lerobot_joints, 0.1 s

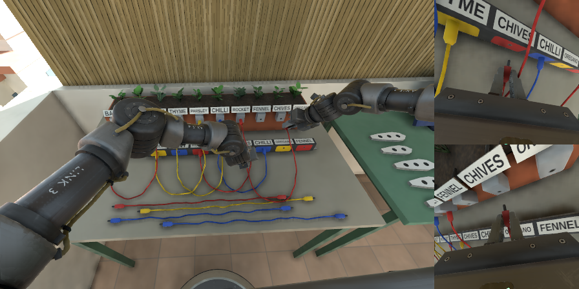R joints 96 48 -123 83 -28 3 -44, 680 -368 114, 50 27 -82, -5 -94 -34, 13. L joints 83 -15 -117 70 -41 -24 -5, 573 -169 39, 47 -32 -82, -5 -94 34, 13. Torso joints 753. Base. Camera 129 -8 647, 66 -6 -75, -10 -100 0
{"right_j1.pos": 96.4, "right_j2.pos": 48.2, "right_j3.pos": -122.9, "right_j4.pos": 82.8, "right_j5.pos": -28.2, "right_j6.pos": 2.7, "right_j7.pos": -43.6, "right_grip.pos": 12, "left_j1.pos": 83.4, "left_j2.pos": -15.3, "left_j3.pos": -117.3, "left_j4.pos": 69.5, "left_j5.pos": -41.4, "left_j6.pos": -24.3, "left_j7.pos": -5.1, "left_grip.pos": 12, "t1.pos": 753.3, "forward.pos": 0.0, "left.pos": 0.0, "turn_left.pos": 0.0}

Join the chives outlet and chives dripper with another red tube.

{"right_j1.pos": 95.8, "right_j2.pos": 46.7, "right_j3.pos": -122.6, "right_j4.pos": 80.3, "right_j5.pos": -28.3, "right_j6.pos": 3.8, "right_j7.pos": -43.6, "right_grip.pos": 0, "left_j1.pos": 83.3, "left_j2.pos": -15.1, "left_j3.pos": -117.6, "left_j4.pos": 67.5, "left_j5.pos": -40.5, "left_j6.pos": -22.8, "left_j7.pos": -6.6, "left_grip.pos": 0, "t1.pos": 753.3, "forward.pos": 0.0, "left.pos": 0.0, "turn_left.pos": 0.0}
